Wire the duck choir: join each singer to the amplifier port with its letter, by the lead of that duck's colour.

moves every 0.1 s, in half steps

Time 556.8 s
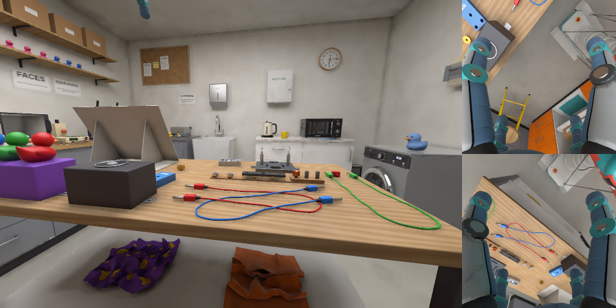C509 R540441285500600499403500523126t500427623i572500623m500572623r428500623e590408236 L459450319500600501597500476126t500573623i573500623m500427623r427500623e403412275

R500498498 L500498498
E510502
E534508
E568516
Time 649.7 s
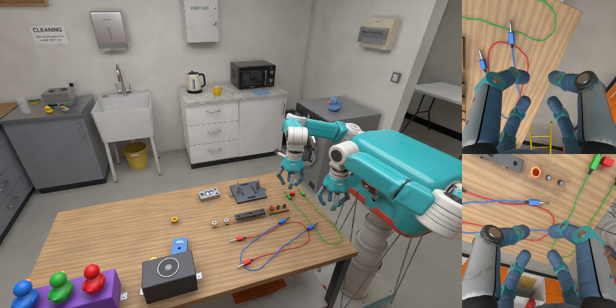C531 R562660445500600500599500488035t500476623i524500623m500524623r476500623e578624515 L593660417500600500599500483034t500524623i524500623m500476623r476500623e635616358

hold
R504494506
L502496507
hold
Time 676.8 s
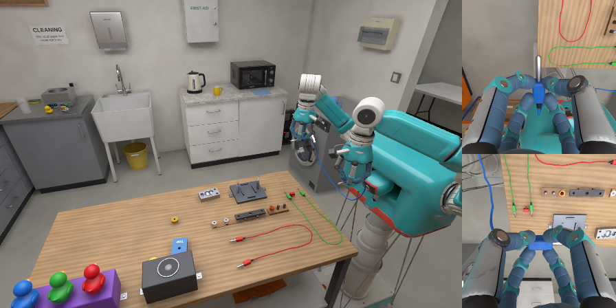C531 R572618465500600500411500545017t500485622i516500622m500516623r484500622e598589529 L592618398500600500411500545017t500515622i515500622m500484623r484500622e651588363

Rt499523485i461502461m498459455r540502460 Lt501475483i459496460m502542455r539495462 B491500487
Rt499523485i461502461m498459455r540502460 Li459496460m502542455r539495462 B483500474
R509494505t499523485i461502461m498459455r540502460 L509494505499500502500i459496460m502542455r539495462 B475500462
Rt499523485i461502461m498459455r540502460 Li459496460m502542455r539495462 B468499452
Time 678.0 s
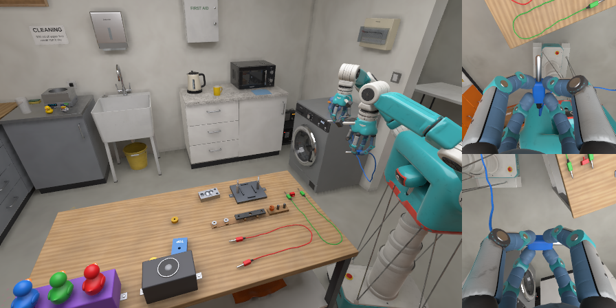C531 R630618513500600500438500579017t500485622i516500622m500516623r484500622e679589560 L620618443500600500438500578017t500515622i515500622m500484623r484500622e658588386

Rt499523485i461502461m498459455r540502460 Li459495460m502542455r539495462 B461490410
Rt499523485i461502461m498459455r540502460 Li459495460m502542455r539495462 B468489418
Rt499523485i461502461m498459455r540502460 Li459495460m502542455r539495462 B475488427
Rt499523485i461502461m498459455r540502460 Li459495460m502542455r539495462 B482487438
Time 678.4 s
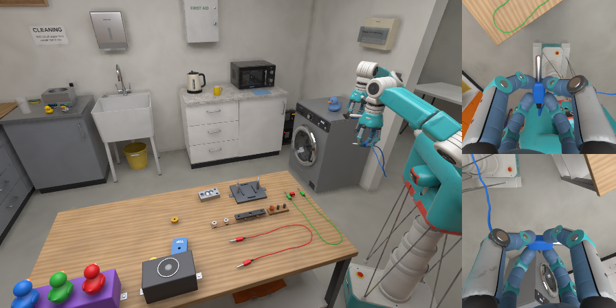C531 R653618524500600500451500587017t500485622i516500622m500516623r484500622e708589564 L632618457500600500451500587017t500515622i515500622m500484623r484500622e661588395

Rt499523485i461502461m498459455r540502460 Li459495460m502542455r539495462 B490486451
R498498499t499523485i461502461m498459455r540502460 Li459495460m502542455r539495462 B499484462
R496500501t499523485i461502461m498459455r540502460 L498500501i459495460m502542455r539495462 B510484470
Rt499523485i461502461m498459455r540502460 Li459495460m502542455r539495462 B521483476
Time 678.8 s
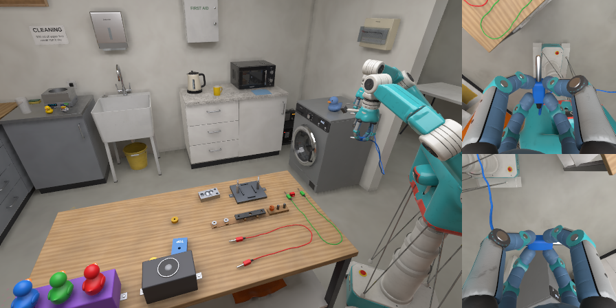C531 R662618534500600500463500593017t500485622i516500622m500516623r484500622e722589567 L633618471500600500462500593017t500515622i515500622m500484623r484500622e654588405

R494500501500498500500t499523485i461502461m498459455r540502460 Li459495460m502542455r539495462 B533483478
R495498498t499523485i461502461m498459455r540502460 Li459495460m502542455r539495462 B543483470
Rt499523485i461502460m498459454r540502460 Li459495460m502542455r539495462 B550482459
Rt499523485i461502460m498459454r540502460 Li459495460m502542455r539495462 B556481451
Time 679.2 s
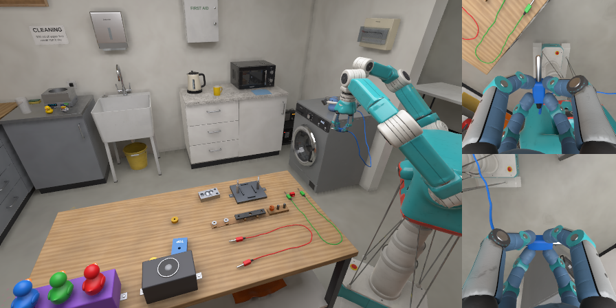C531 R657618553500600500476500597017t500485622i516500622m500516623r484500622e722589576 L620618494500600500476500597017t500515622i515500622m500484623r484500622e631588426

Rt499523485i461502460m498459454r540502460 Li459495460m502542455r539495462 B559480449
Rt499523485i461502460m498459454r540502460 L499498503i459495460m502542455r539495462 B558479449
R501498502t499523485i461502460m498459454r540502460 Li459495460m502542455r539495462 B555478454
Ri461502461m498459455r540502461 Li459495460m502542455r539495462 B550476463
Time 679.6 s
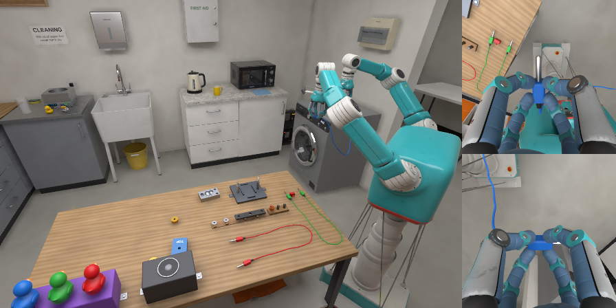C531 R656618581500600500497500600017t500485622i516500622m500516623r484500622e724589589 L606618531500600500497500600017t500515622i515500622m500484623r484500622e603588463

Ri461502461m498459455r540502461 Li459495460m502542455r539495462 B542475473
Rt499523485i461502460m498459454r540502460 Li459495460m502542455r539495462 B531474485
Rt499523485i461502460m498459454r540502460 L504494493i459495460m502542455r539495462 B520472500
R505494491t499523485i461502460m498459454r540502460 Li459495460m502542455r539495462 B509471513
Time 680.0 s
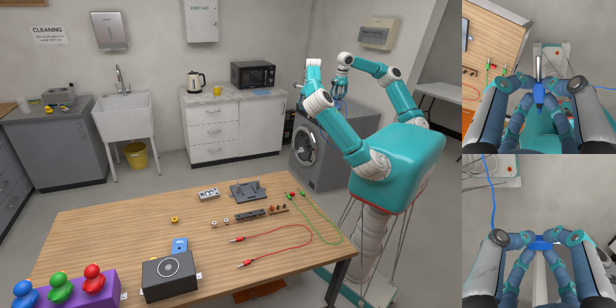C531 R656618597500600500509500600017t500485622i516500622m500516623r484500622e725589597 L601618554500600500509500600017t500515622i515500622m500484623r484500622e590588485

Rt499523485i461502460m498459454r540502460 Li459495460m502542455r539495462 B508470512
Ri461502461m498459455r540502461 L502496491i459495460m502542455r539495462 B517471492
Ri461502461m498459455r540502461 Li459495460m502542455r539495462 B529471476
R499506517t499523485i461502460m498459454r540502460 L498504516i459495460m502542455r539495462 B539471466
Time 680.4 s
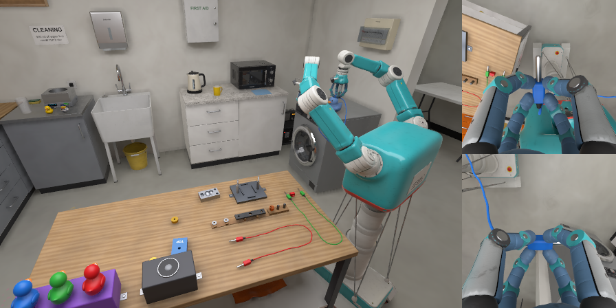C531 R658618605499600500515500599017t500485622i516500622m500516623r484500622e727589602 L601618566500600501515499599017t500515622i515500622m500484623r484500622e585588499

Rt499523485i461502460m498459454r540502460 Li459495460m502542455r539495462 B546472457
Rt499523485i461502460m498459454r540502460 L499496497i459495460m502542455r539495462 B550470454
Rt499523485i461502460m498459454r540502460 Li459495460m502542455r539495462 B550469456
Rt499523485i461502460m498459454r540502460 Li459495460m502542455r539495462 B547468458
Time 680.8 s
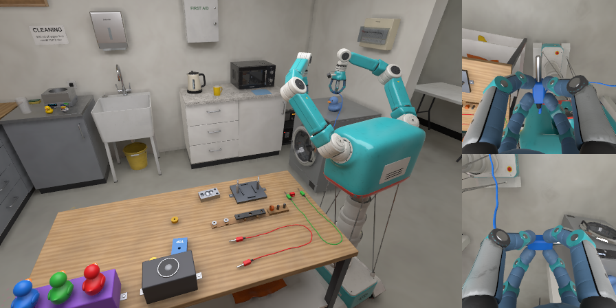C531 R666618629500600500534500594017t500485622i516500622m500516623r484500622e733589613 L602618602500600500534500594017t500515622i515500622m500484623r484500622e574588539

Rt499523485i461502460m498459454r540502460 Li459495460m502542455r539495462 B540467468
Rt499523485i461502460m498459454r540502460 Li459495460m502542455r539495462 B529465484
Rt499523485i461502460m498459454r540502460 Li459495460m502542455r539495462 B516463501
Rt499523485i461502460m498459454r540502460 L502494488i459495460m502542455r539495462 B505462516
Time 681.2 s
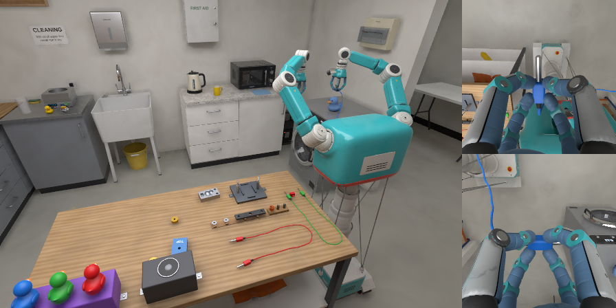C531 R673619645500600500546500589017t500485622i516500622m500516623r484500622e738589618 L606618625500600500546500589017t500515622i515500622m500484623r484500622e571588565

R501492490t499523485i461502460m498459454r540502460 Li459495460m502542455r539495462 B501461525
Ri461502460m498459454r540502460 Lt501476484i459495461m502542455r539495462 B503463516
R499498502i461502460m498459454r540502460 L501500503t501476484i460495461m502542455r539495462 B508464511
Ri461502460m498459454r540502460 Lt501476484i460495461m502542455r539495462 B513464525
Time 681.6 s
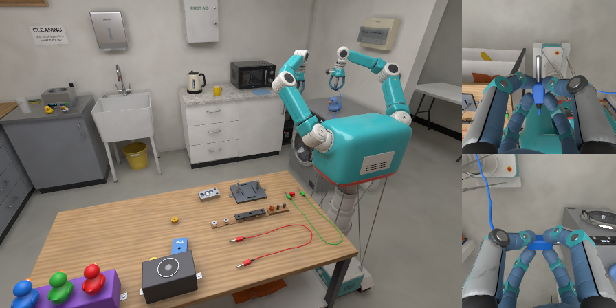C531 R671618646499600500544500590017t500485622i516500622m500516623r484500622e735589622 L604618625500600500544500590017t500515622i515500622m500484623r484500622e569588566

Ri461502460m498459454r540502460 Lt501476484i460495461m502542455r539495462 B518465534
Ri461502460m498459454r540502460 Lt501476484i460495461m502542455r539495462 B523465542
Ri461502460m498459454r540502460 L499496496t501476484i460495461m502542455r539495462 B527467548
Ri461502460m498459454r540502460 Lt501476484i460495461m502542455r539495462 B530468553
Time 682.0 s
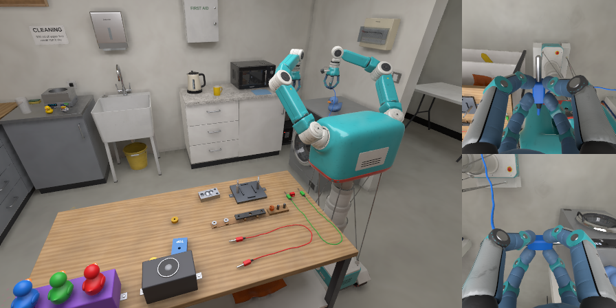C531 R664618656500600500541500591017t500485622i516500622m500516622r484500622e730589634 L598618632500600500541500591017t500515622i515500622m500484623r484500622e565588572

R497498501i461502460m498459454r540503460 Lt501476484i460495461m502542455r539495462 B534470556
R496498499i461502460m498459454r540503460 Lt501476484i460495461m502542455r539495462 B538472557
Ri461502460m498459454r540503460 Lt501476484i460495461m502542455r539495462 B542474560
Ri461502460m498459454r540503460 Lt501476484i460495461m502542455r539495462 B545477563
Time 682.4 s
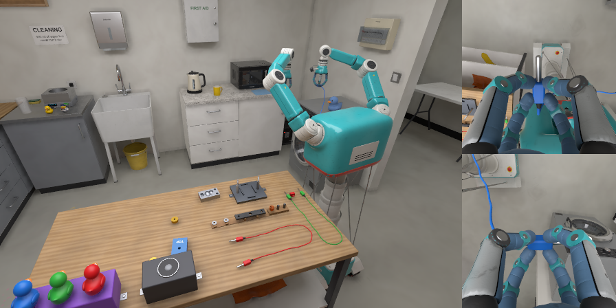C531 R649618670500600500533500594017t500485622i516500622m500516622r484500622e716589654 L585618641500600500533500594017t500515622i515500622m500484623r484500622e557588579

Ri461502460m498459454r540503460 Lt501476484i460495461m502542455r539495462 B549479565
Ri461502460m498459454r540503460 Lt501476484i460495461m502542455r539495462 B552482567
Ri461502460m498459454r540503460 L498498499t501476484i460495461m502542455r539495462 B554484570
R497498501i461502460m498459454r540503460 Lt501476484i460495461m502542456r539495462 B556487572
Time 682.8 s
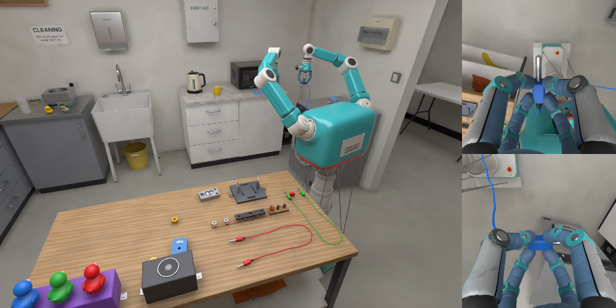C531 R627618689500600500522500597017t500485622i516500622m500516622r484500622e695589680 L566618653500600500522500597017t500515622i515500622m500484623r484500622e546588587

Rt499523486i461502460m498459454r540503461 L498498499500498500500t501476484i460495461m502542456r539495462 B559491573
Rt499523486i461502460m498459454r540503461 Lt501476484i460495461m502542456r539495462 B561494575
Ri461502460m498459454r540503460 Lt501476484i460495461m502542456r539495462 B564497577
Rt499523485i461502460m498459454r540502460 Lt501476484i460495461m502542456r539495462 B566500578
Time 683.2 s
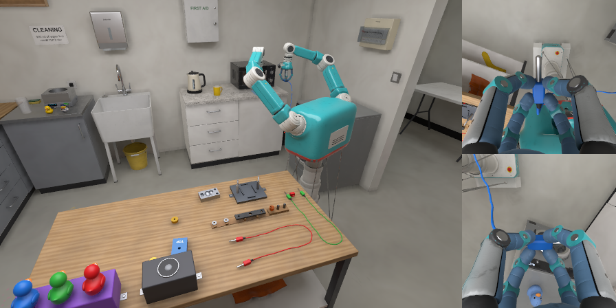C531 R597618706499600500508500600018t500485622i516500622m500516622r484500622e665589708 L542618662500600500507500600017t500515622i515500622m500484623r484500622e531588594

Rt499523485i461502460m498459454r540502461 Lt501476484i460495461m502542456r539495462 B568504575
Rt499523485i461502460m498459454r540502461 Lt501476484i460495461m502542456r539495462 B571507571
Rt499523485i461502460m498459454r540502461 L499498499t501476484i460495461m502542456r539495462 B573509563
R499498498t499523485i461502460m498459454r540502461 Lt501476484i460495461m502542455r539495462 B575511555
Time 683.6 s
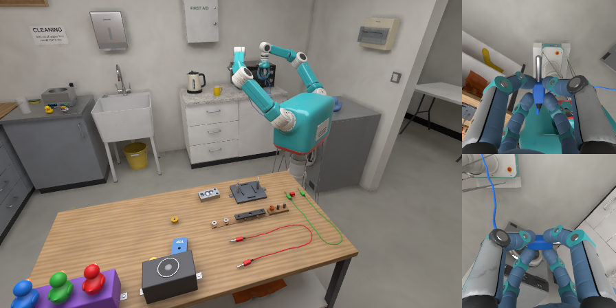C531 R555618718499600500487500599018t500485622i516500622m500516622r485500622e622589734 L511618664500600500487500599017t500515622i515500622m500484623r484500622e515588595

Rt499523485i461502460m498459454r540502461 Lt501476484i460495461m502542455r539495462 B576512548
Rt499523485i461502460m498459454r540502461 Lt501476484i460495461m502542455r539495462 B577513538
Rt499523485i461502460m498459454r540502461 Lt501476484i460495461m502542456r539495462 B577514532
Rt499523485i461502460m498459454r540502461 Lt501476484i460495461m502542456r539495462 B576514532
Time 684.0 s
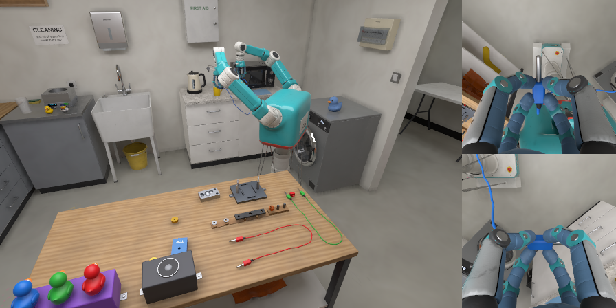C531 R512618724500600500469500595018t500485622i516500622m500516622r485500622e575589752 L479618663500600500468500595017t500515622i515500622m500484623r484500622e495588596

Rt499523485i461502460m498459454r540502461 Lt501476484i460495461m502542455r539495462 B577515532
Rt499523485i461502460m498459454r540502461 Lt501476484i460495461m502542455r539495462 B578516531
Rt499523485i461502460m498459454r540502461 Lt501476484i460495461m502542455r539495462 B577517532
Rt499523485i461502460m498459454r540502461 Lt501476484i460495461m502542455r539495462 B576517532
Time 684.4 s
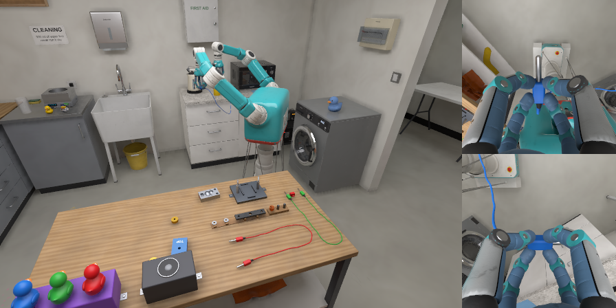C531 R470618725500600500454500589018t500485622i516500622m500516622r485500622e528589762 L447618659500600500453500589017t500515622i515500622m500484623r484500622e474588595

Rt499523485i461502460m499459454r540502461 Lt501476484i460495461m502542455r539495462 B575518529
Rt499523485i461502460m499459454r540502461 L500498500500502500500t501476484i460495461m502542455r539495462 B573519528
Rt499523485i461502460m499459454r540502461 Lt501476484i460495461m502542455r539495462 B571519527
Rt499523485i461502460m499459454r540502461 Li460495461m502542455r539495461 B569520526
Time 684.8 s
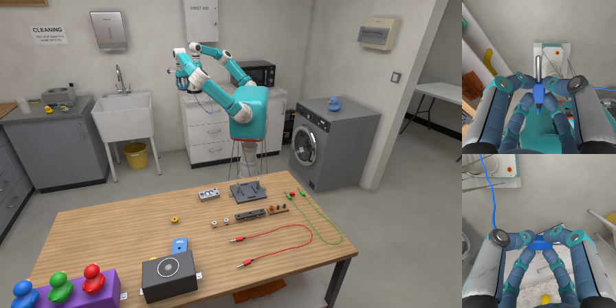C531 R431618720500600500441500581018t500485622i516500622m500516622r485500622e482589765 L418618651500600500441500581017t500515622i515500622m500484623r484500622e454588592

Rt499523485i461502460m499459454r540502461 Li460495461m502542455r539495461 B566521524
Rt499523485i461502460m499459454r540502461 Lt501476484i460495462m502542456r539495462 B564522523
Rt499523485i461502460m499459454r540502461 Lt501476484i460495462m502542456r539495462 B561522521
Rt499523485i461502460m499459454r540502461 Lt501476484i460495462m502542456r539495462 B558523519
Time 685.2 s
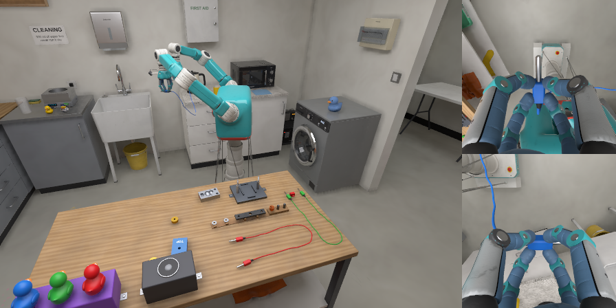C531 R396618710500600500431500572018t500485622i516500622m500516622r485500622e441589762 L393618640500600500431500572017t500515622i515500622m500484623r484500622e437588587

R502498500t499523485i461502460m499459454r540502461 Li460495461m502542455r539495461 B554524517
Rt499523485i461502460m499459454r540502461 Li460495461m502542455r539495461 B551524515
Rt499523485i461502460m499459454r540502461 Lt501476484i460495462m502542456r539495462 B548525512
Rt499523485i461502460m499459454r540502461 Lt501476484i460495462m502542456r539495462 B544526509
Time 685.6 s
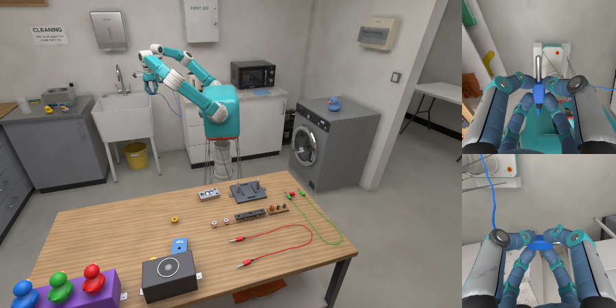C531 R369618699500600500423500564018t500485622i516500622m500516622r485500622e408589756 L373618629500600500423500564017t500515622i515500622m500484623r484500622e423588581

Rt499523485i461502460m499459454r540502461 Lt501476484i460495462m502542456r539495462 B540526508
Rt499523485i461502460m499459454r540502461 Lt501476484i460495462m502542456r539495462 B536527505
Rt499523485i461502460m499459454r540502461 Lt501476484i460495462m502542456r539495462 B532528502
Rt499523485i460502460m499459454r540502461 L504496501t501476484i460495462m502542456r539495462 B527528499
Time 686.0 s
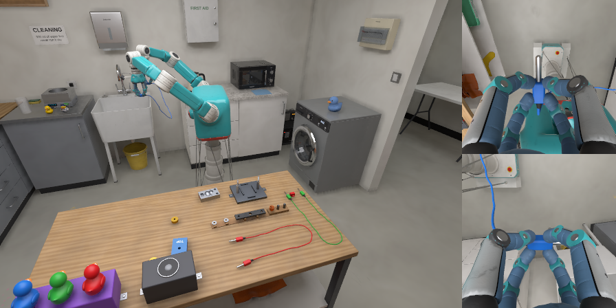C531 R349618688500600500418500558018t500485622i516500622m500516622r485500622e384589749 L360618619500600500418500558017t500515622i515500622m500484623r484500622e413588576

Rt499523485i460502460m499459454r540502461 Lt501476484i460495462m502542456r539495462 B523529496
R506496501t499523485i460502460m499459454r540502461 Lt501476484i460495462m502542456r539495462 B519529493
Rt499523485i460502460m499459454r540502461 Lt501476484i460495462m502542456r539495462 B515530491
Rt499523485i460502460m499459454r540502461 Lt501476484i460495462m502542456r539495462 B510530488
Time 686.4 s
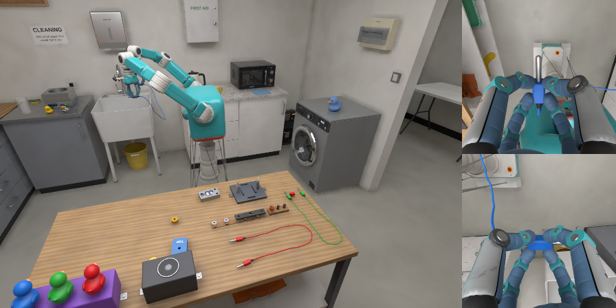C531 R339618682500600500416500554018t500485622i516500622m500516622r485500622e370589744 L352618613500600500416500554017t500515622i515500622m500484623r484500622e408588572

Rt499523485i460502460m499459454r540502461 Lt501476484i460495462m502542456r539495462 B506531485
Rt499523485i460502460m499459454r540502461 Lt501476484i460495462m502542456r539495462
Ri460502460m499459454r540502461 Lt501476484i460495462m502542456r539495462 B502531487
Ri460502460m499459454r540502461 Lt501476484i460495462m502542456r539495462 B512530514
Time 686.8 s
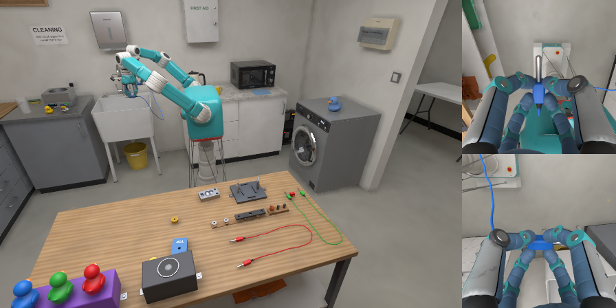C531 R337618683499600499416500554018t500485622i516500622m500516622r485500622e368589743 L350618614500600500416500554017t500515622i515500622m500484623r484500622e404588572

Ri460502460m499459454r540502461 Lt501476484i460495462m502542456r539495462 B526530528
Ri460502460m499459454r540502461 Lt501476484i460495462m502542456r539495462 B534529528
Ri460502460m499459454r540502461 Lt501476484i460494462m502542456r539495462 B534528526
Ri460502459m499459454r540502461 Lt501476484i460494462m502542456r539495462 B526529514
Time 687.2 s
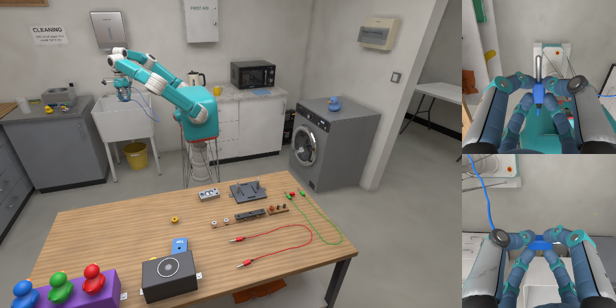C531 R321619662500600500409500541018t500485622i516500622m500516622r485500622e344589727 L344618595500600500409500541017t500515622i515500622m500484623r484500622e405588563

Ri460502459m499459454r540502461 Lt501476484i460494462m502542456r539495462 B512530494
Ri460502459m499459454r540502461 Lt501476484i460494462m502542456r539495462
Ri460502459m499459454r540502461 Lt501476484i460494462m502542456r539495462
Ri460502459m499459454r540502461 Lt501476484i460494462m502542456r539495462
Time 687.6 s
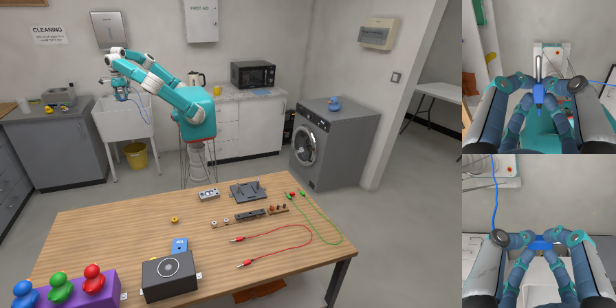C531 R320618664500600499410500544018t500485622i516500622m500516622r485500622e343589728 L341617598500600500410500544017t500515622i515500622m500484623r484500622e400588562

Ri460502459m499459454r540502461 Lt501476484i460494462m502542456r539495462
Ri460502459m499459454r539502461 Lt501476484i460494462m502542456r539495462
Ri460502459m499459454r539502461 Lt501476484i460494462m502542456r539494462
Ri460502459m499459454r539502461 Lt501476484i460494462m502542456r539494462
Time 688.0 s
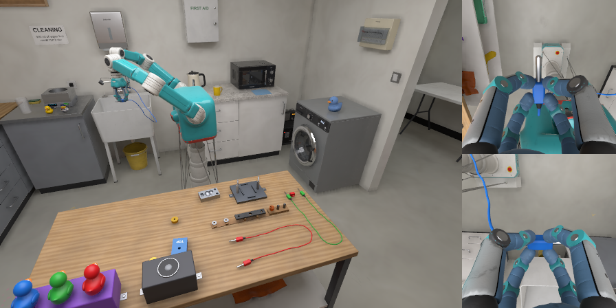C531 R319618662500600500409500542018t500485622i516500622m500516622r485500622e342589727 L342618595500600500409500542017t500515622i515500622m500484623r484500622e402588562

Ri460502459m499459454r539502461 Lt501476484i460494462m502542456r539494462
Ri460502459m499459454r539502461 Lt501476484i460494462m502542456r539494462
Ri460502459m499459454r539502461 Lt501476484i460494462m502542456r539494462 B500500500
Ri460502459m499459454r539502461 Lt501476484i460494462m502542456r539494462
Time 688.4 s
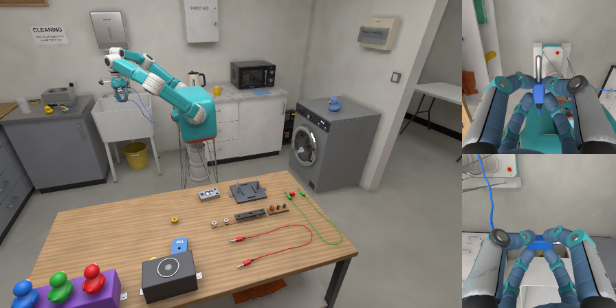C531 R319618661500600500409500542018t500485622i516500622m500516622r485500622e342589727 L342618595500600500409500542017t500515622i515500622m500484623r484500622e402588562

Ri460502459m499459454r539502461 L506494500t501476484i460494462m502542456r539494462
R502496501i460502459m499459454r539502461 L502496501t501476484i460494462m502542456r539494462
R499498504i460502459m499459454r539502461 L497498503t501476484i460494462m502542456r539494462
Ri460502459m499459454r539502461 Lt501476484i460494462m502542456r539494462
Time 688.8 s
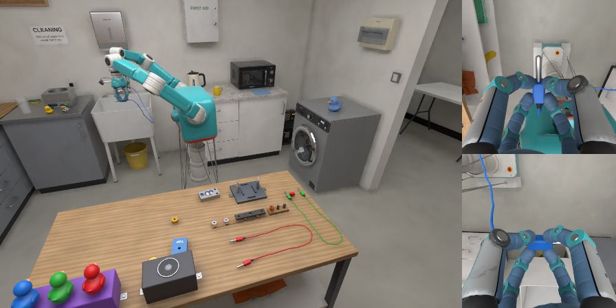C531 R319618661500600500409500542018t500485622i516500622m500516622r485500622e342589727 L342618595500600500409500542017t500515622i515500622m500484623r484500622e402588562

Ri460502459m499459454r539502461 Lt501476484i460494462m502542456r539494462
Ri460502459m499459454r539502461 Lt501476484i460494462m502542456r539494462
Ri460502459m499459454r539502461 Lt501476484i460494462m502542456r539494462
Ri460502459m499459454r539502461 Lt501476484i460494462m502542456r539494462
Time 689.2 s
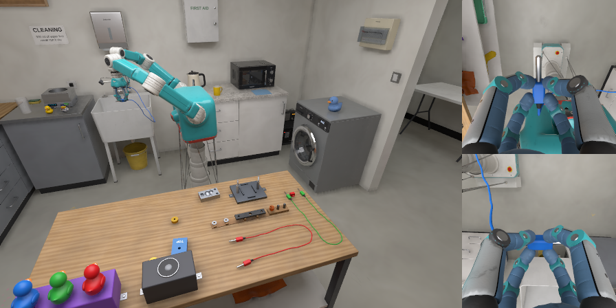C531 R319618662500600500409500542018t500485622i516500622m500516622r485500622e342589727 L342618595500600500409500542017t500515622i515500622m500484623r484500622e402588562

Ri460502459m499459454r539502462 Lt501476484i460494462m502542456r539494462
R503496499i460502459m499459454r539502462 L504496499t501476484i460494462m502542456r539494462
Ri460502459m499459454r539502462 Lt501476484i460494462m502542456r539494462
Ri460502459m499459454r539502462 Lt501476484i460494462m502542456r539494462
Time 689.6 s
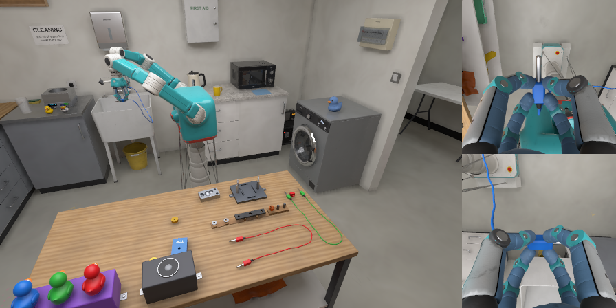C531 R319618662500600500409500542018t500485622i516500622m500516622r485500622e342589727 L342618595500600500409500542017t500515622i515500622m500484623r484500622e402588562

Ri460502459m499459454r539502462 Lt501476484i460494462m502542456r539494462
Ri460502459m499459454r539502462 Lt501476484i460494462m502542456r539494462
Ri460502459m499459454r539502462 Lt501476484i460494462m502542456r539494462
Ri460502459m499459454r539502462 Lt501476484i460494462m502542456r539494462
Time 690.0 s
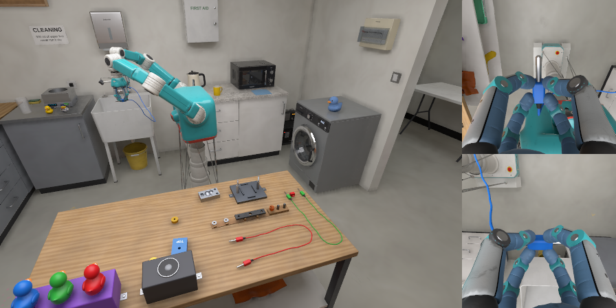C531 R319618662500600500409500542018t500485622i516500622m500516622r485500622e342589727 L342618595500600500409500542017t500515622i515500622m500484623r484500622e402588562

Rt499524484i460502459m499459454r539502462 Lt501476484i460494462m502542456r539494462
Ri460502459m499459454r539502462 Lt501476484i460494462m502542456r539494461
Ri460502459m499459454r539502462 Lt501476484i460494462m502542456r539494461
Ri460502459m499459454r539502462 Lt501476484i460494462m502542456r539494461
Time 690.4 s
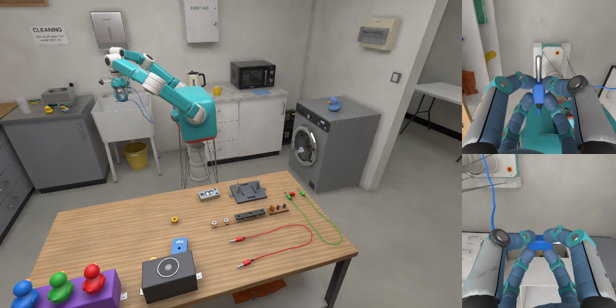C531 R319618662500600500409500542017t500485622i516500622m500516622r485500622e342589727 L342618595500600500409500542017t500515622i515500622m500484623r484500622e402588562

Ri460502459m499459454r539502462 Lt501476484i460494462m502542456r539494461
Ri460502459m499459454r539502462 Lt501476484i460494462m502542456r539494461 B501500501
Ri460502459m499459454r539502462 Lt501476484i460494462m502542456r539494461 B504500506
Ri460502459m499459454r539502462 Lt501476484i460494462m502542456r539494461 B509500514
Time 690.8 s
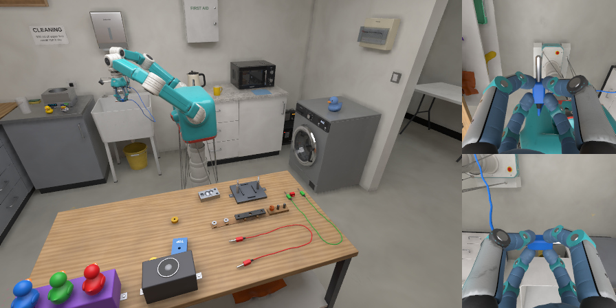C531 R319618661500600500409500542017t500485622i516500622m500516622r485500622e341589726 L341618595500600500409500542017t500515622i515500622m500484623r484500622e402588562

Ri460502459m499459454r539502462 Lt501476484i460494462m502542456r539494461 B514501524
R501498496i460502459m499459454r539502462 L503498497t501476484i460494462m502542456r539494461 B520501531
Ri460502459m499459454r539502462 Lt501476484i460494462m502542456r539494461 B525503535
Ri460502459m499459454r539502462 Lt501476484i460494462m502542456r539494461 B530504539
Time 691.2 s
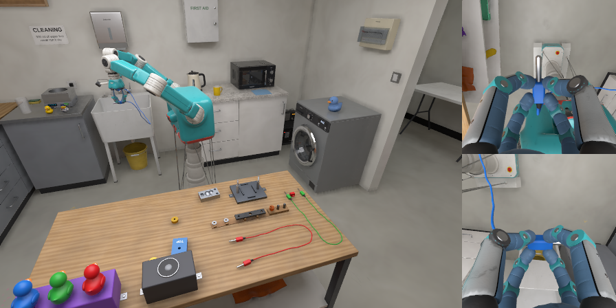C531 R312618647500600499405500532017t500485622i516500622m500516622r485500622e327589714 L342618583500600500405500532017t500515622i515500622m500484623r484500622e405588557

Ri460502459m499459454r539502462 Lt501476484i460494462m502542456r539494461 B534505542
Ri460502459m499459454r539502462 Li460494462m502542455r539494461 B538506543
Ri460502459m499459454r539502462 Li460494462m502542455r539494461 B542508546
Ri460502459m499459454r539502462 Lt501476484i460494462m502542456r539494461 B546510549
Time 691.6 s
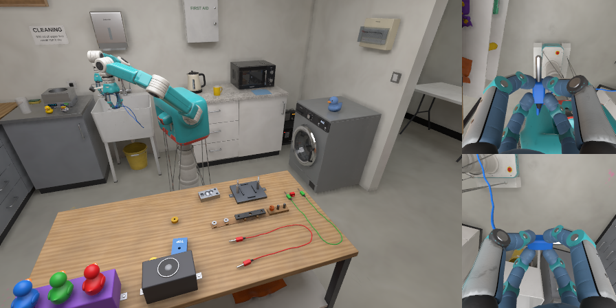C531 R302618619500600499401500514017t500485622i516500622m500516622r485500622e305589688 L343618562500600500401500514017t500515622i515500622m500484623r484500622e410588548

Ri460502459m499459454r539502462 L500500497t501476484i460494462m502542456r539494461 B549511553
R501498498i460502459m499459454r539502462 Lt501476484i460494462m502542456r539494461 B552513557
Ri460502459m499459454r539502462 L501498499i460494462m502542455r539494461 B554515558
R501498499i460502459m499459454r539502462 Li460494462m502542455r539494461 B556517560
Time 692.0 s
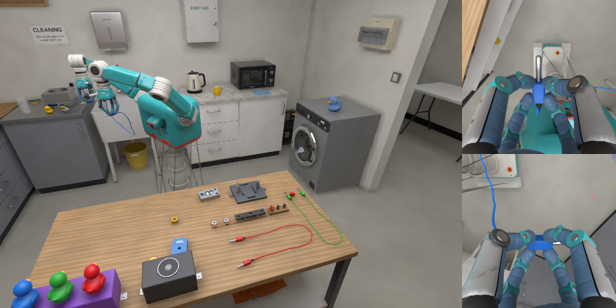C531 R296618583500600499400500491017t500485622i516500622m500516622r485500622e283589650 L349618537500600500400500491017t500515622i515500622m500484623r484500622e417588538

Ri460502459m499459454r539502462 Li460494462m502542455r539494461 B557519561
Ri460502459m499459454r539502462 Lt501476484i460494462m502542456r539494461 B558520561
Ri460502459m499459454r539502462 L502498499t501476484i460494462m501542456r539494461 B557522560
Ri460502459m499459454r539502462 Li460494462m501542455r539494461 B556524558
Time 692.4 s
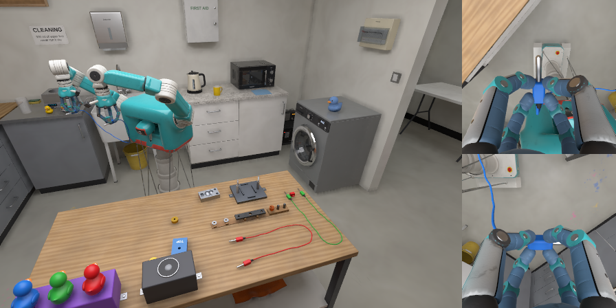C531 R298618542500600500406500467017t500485622i516500622m500516622r485500622e269589604 L360618510500600500406500467017t500515622i515500622m500484623r484500622e427588528

Ri460502459m499459454r539502462 Li460494462m501542455r539494461 B554526555
Ri460502459m499459454r539502462 Li460494462m501542455r539494461 B552527551
Ri460502459m499459454r539502462 Lt501476484i460494463m501542456r539494462 B549529548
Ri460502459m499459454r539502462 Lt501476484i460494463m501542456r539494462 B545531543
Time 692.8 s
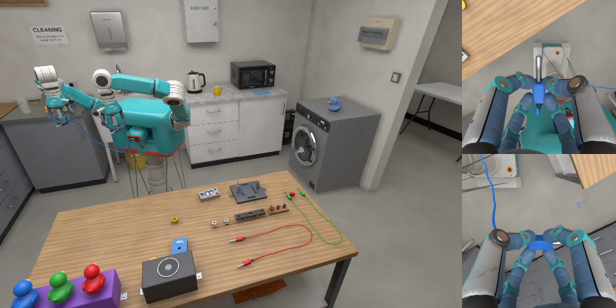C531 R308618506500600500415500447017t500485622i516500622m500516622r485500622e265589561 L376618489500600500415500447017t500515622i515500622m500484623r484500622e436588521

Ri460502459m499459454r539502462 Lt501476484i460494462m501542456r539494461 B541532537
Ri460502459m499459454r539502462 Lt501476484i460494462m501542456r539494461 B537534530
Ri460502459m499459454r539502462 Lt501476484i460494463m501542456r539494461 B532535523
Ri460502459m499459454r539502462 Lt501476484i460494463m501542456r539494461 B526537516
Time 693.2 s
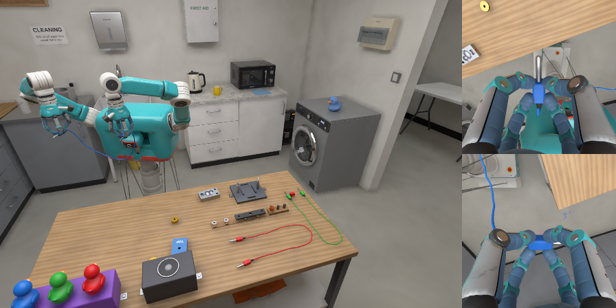C531 R320618481500600500425500434017t500485622i516500622m500516622r485500622e269589528 L389618475500600500425500434017t500515622i515500622m500484623r484500622e444588517

Ri460502459m499459454r539502462 Lt501476484i460494463m501542456r539494461 B521538509
Ri460502459m499459454r539502463 Lt501476484i460494463m501542456r539494461 B515539501
Ri460502459m499459454r539502463 Lt501476484i460494463m501542456r539494461 B509540493
Ri460502459m499459454r539502463 L498496504t501476484i460494463m501542456r539494461 B503541485
